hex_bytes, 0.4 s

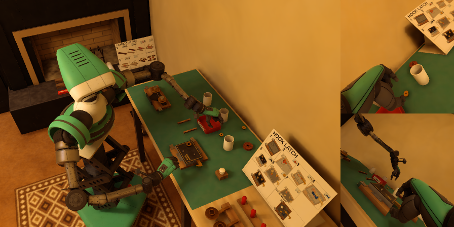R -16 1312 1029, 48 69 55, 45 -73 52, 20, tips 15 22 124, 15 71 125, 6 43 74, -10 40 66, -21 40 59. L 235 1273 1281, 27 96 -6, -96 26 -5, 26, tips 15 -18 124, 15 -75 125, 6 -44 74, -10 -41 66, -21 -39 60. Base. Camera 1389, -2 68 74, 100 3 0

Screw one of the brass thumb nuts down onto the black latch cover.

800800800800800800CB78008008008008008008008008008008008008008008006FF705A5255776B951B9C800800800800800800800800800800800800800800800800800800
